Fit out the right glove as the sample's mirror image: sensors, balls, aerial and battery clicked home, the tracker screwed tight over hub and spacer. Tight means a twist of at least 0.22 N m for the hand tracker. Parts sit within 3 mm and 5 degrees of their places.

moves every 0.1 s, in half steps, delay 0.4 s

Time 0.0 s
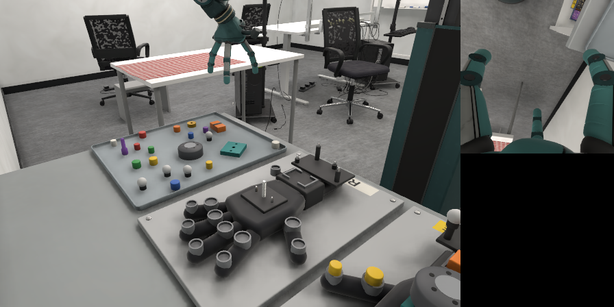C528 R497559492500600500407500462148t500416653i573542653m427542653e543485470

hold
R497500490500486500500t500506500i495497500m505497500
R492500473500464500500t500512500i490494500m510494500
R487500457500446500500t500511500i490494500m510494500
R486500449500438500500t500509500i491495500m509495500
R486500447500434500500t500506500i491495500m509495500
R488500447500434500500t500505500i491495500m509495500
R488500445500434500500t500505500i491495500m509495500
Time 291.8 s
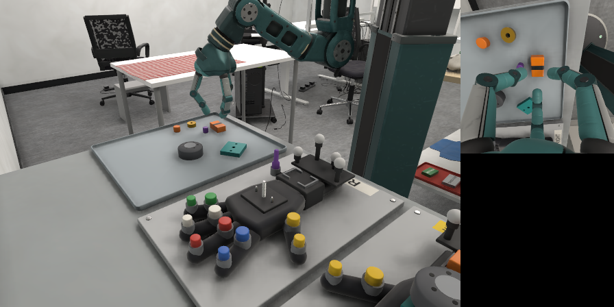C528 R489569436500600500600500499038t500473652i524514652m476514653e563537458

R500530500
R500518500
hold
R500502500
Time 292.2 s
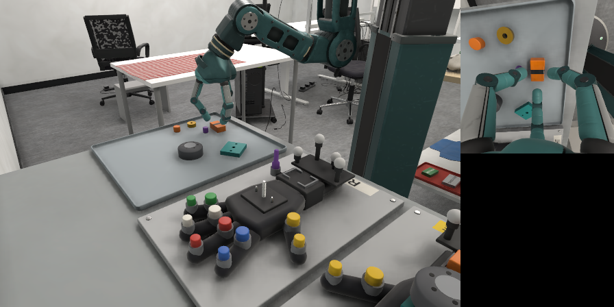C528 R489574436500600500600500501038t500473652i524514652m476514653e565537459

hold
hold
Rt500503500i498499500m503498500
Rt500505500i496498500m505497500
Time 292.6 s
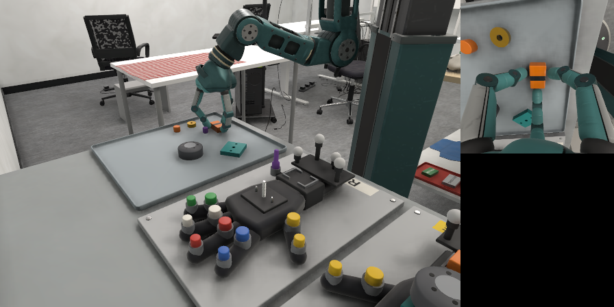C528 R489579436500600500600500501038t500473652i524514652m476514653e566537459

Rt500505500i496498500
Rt500505500i496498500m505497500
Rt500501499i499499499m502499499
Rt500507497i491495496m509495496
Rt500513494i483490491m517490491
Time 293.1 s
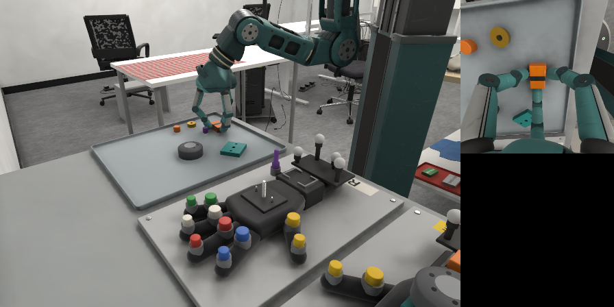C528 R489579436500600500600500501032t500476652i521512652m479512653e567537459

Rt500517492i478487488m521488487
R500494498
R507472487t500517492i479488488
R514448471500498500500
R526442446i478487487m520489488
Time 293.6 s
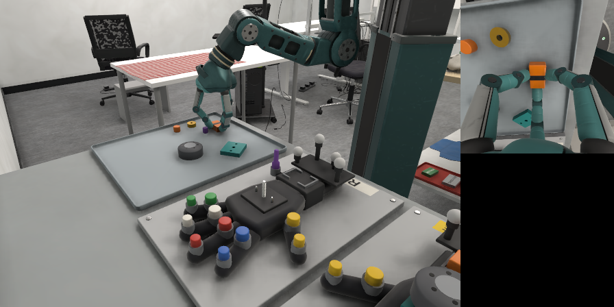C528 R489579436500600500600500501026t500479652i519511652m482510652e567537459

R536448423500496500500m521488488
R543456409i478487487
R545464407500496498500i478487487
R544468405498496498500
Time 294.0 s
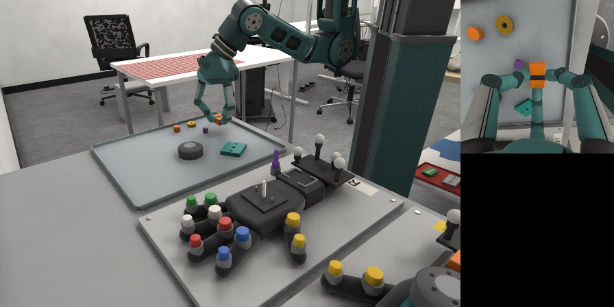C528 R491573433500600500600500501025t500479652i519511652m483510651e565537459

R544470405498496498500
R546472403
R548474403500496498500
R546476403
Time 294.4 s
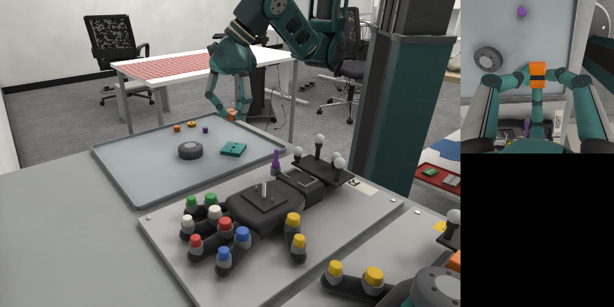C528 R500562413499600500600501504025t500479652i519511652m483510651e558538457

R546480403500496500500t500518491i478486486m520488488
R546484403500496500500
R548490405498496498500i478486486
R546500405498496498500i478486487
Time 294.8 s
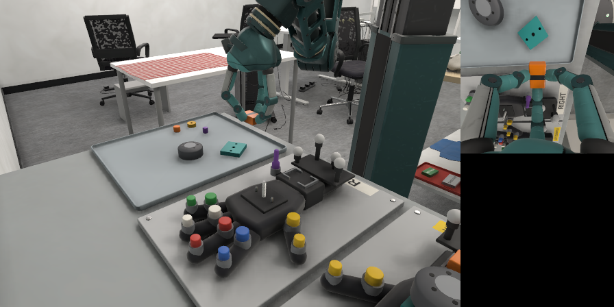C528 R510556392500600500600500507025t500479652i519511652m484509651e551537445

R543510409i478486487
R534520428500498500500i478486487
R524526452498498500500i478486486
R512520477i478486486
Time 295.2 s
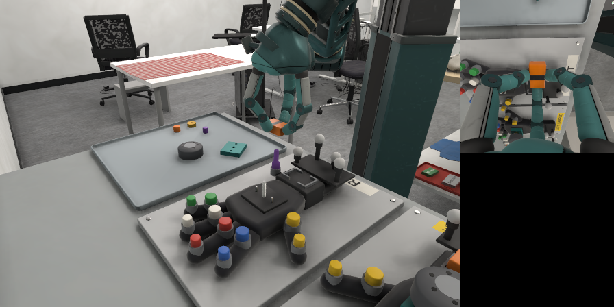C528 R521554371500600500600500509024t500479652i519511651m484510651e550533428

Ri478486486
Ri479485486
Ri479485486
R500502500500500498500i479485487
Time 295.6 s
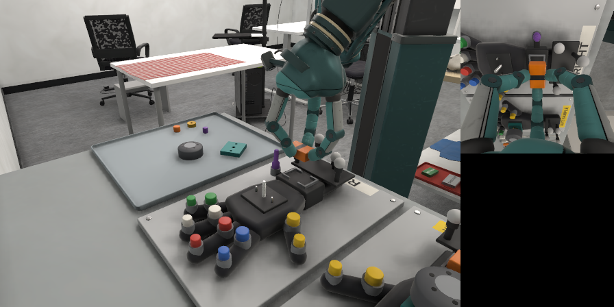C528 R527558357500600500599500511024t500479652i519511651m484510651e552529418

R500516498501500488500i479485487
R498530496502500478500i479485487
R498532498502500480500i479485487
R498528498501500488500i479485487
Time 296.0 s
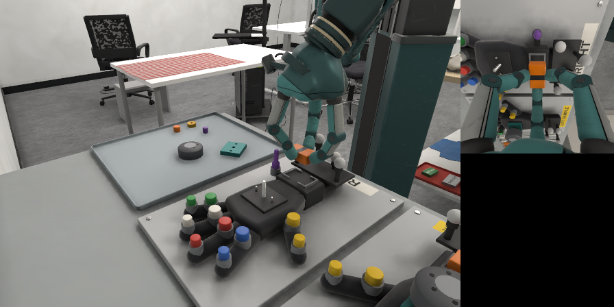C528 R527559357500600500599500511024t500479652i519511651m484510651e552529418

R498518500i479485487
R498510502i479485487
R498504504i479485487
R496502504502500502500i479485487m520488489
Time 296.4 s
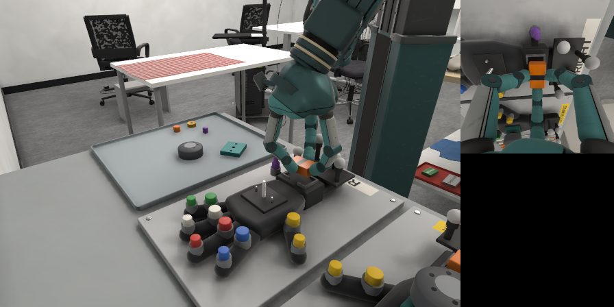C528 R528564357513599501599487511024t500479652i519511651m484510651e549529418

R496502502508500505500i479485487
R498502498510500507500i479485487
R498504498505500510500i479485487m520488488
R498502498497500512500i479484487
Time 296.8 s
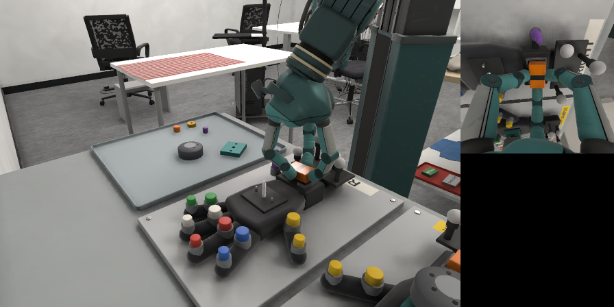C528 R527567357514599501598486511024t500479652i519511651m484510651e549529419

R502504500491500513500i479484487
R504506502489500515500i479484486
R502506500i479484486
Ri479484486
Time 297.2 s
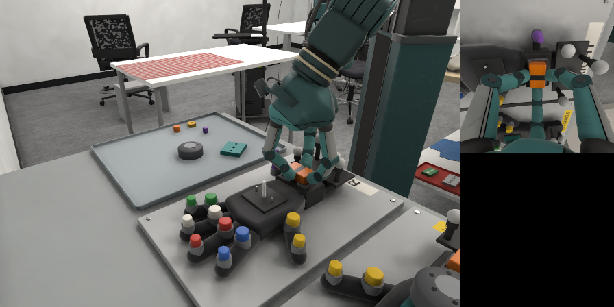C528 R527567357508600506599492510024t500479651i519511651m483510651e550528417

Ri479484486
R500502500i479484486
R500504500t501522488i475481482m524486484
R500512502t501532479i463475468m536479470
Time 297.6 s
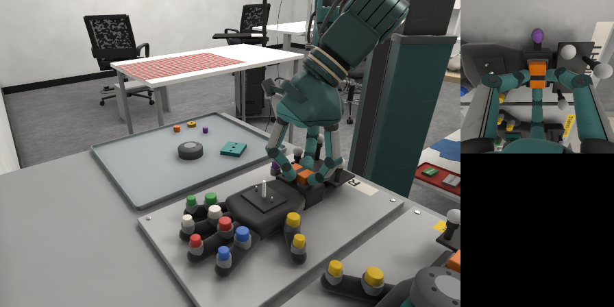C528 R527568357500600500599500511024t500479651i519511651m483510651e552530421

R502520504t501535476i460474463m539477465
R501528508t501535475i459473461m539477464
R501534510m540477462
R501536510t500535476
hold
R499520508
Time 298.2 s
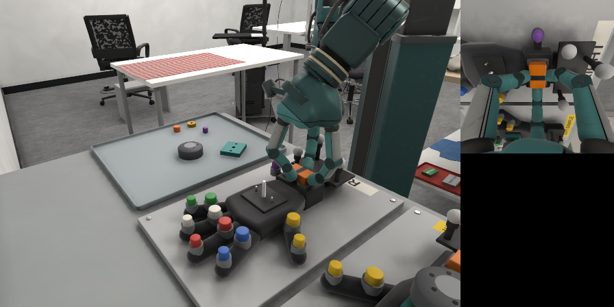C528 R528568357500600499599501510022t500480651i518511651m485509650e552530421

R498506504
R498498504
R498494504
hold
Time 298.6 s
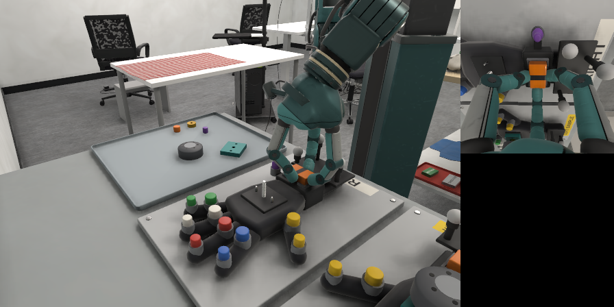C528 R528569356500600498599501510021t500481650i518511651m486508648e552531422

hold
R498498504t500519490i475485484m523487485
R498500504t500501500i499500500m501500500
R498502504t500499500i501500500m499500500
Rt500499500m499501500
Rt500499499i501500499m500500499
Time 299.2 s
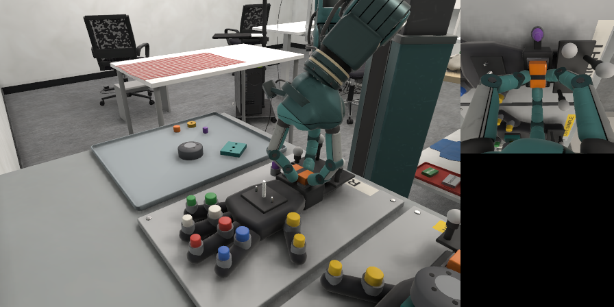C528 R528569356500600500599500511021t500481650i518511651m486508649e552530421

R498496502t500498500i501501500m499500500
R498468502t500490500i508504500m490506501
R492438505500504500500t500482501i515509501m482510502
R468432520500510500500t500483501i515509501m481511502
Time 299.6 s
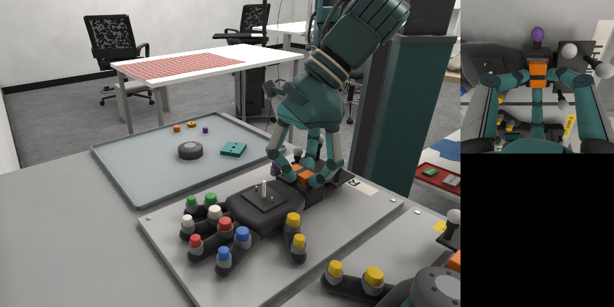C528 R528568356500600500599500511026t500478651i520512652m483510650e552530421

R445446536500516500500t500490501i509505501m488507501
R433478557500520500500m495503500
R432506575502522500500
R439522586502524500500
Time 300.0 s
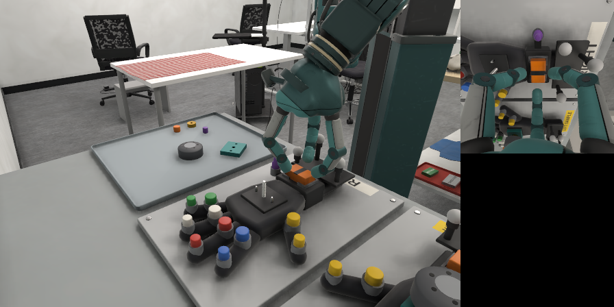C528 R527562357500600500600500509045t500468651i528516652m475515651e552529419

R449528590500526500500
R459532593500524500500
R464534596502524500500
R470536596502522502500
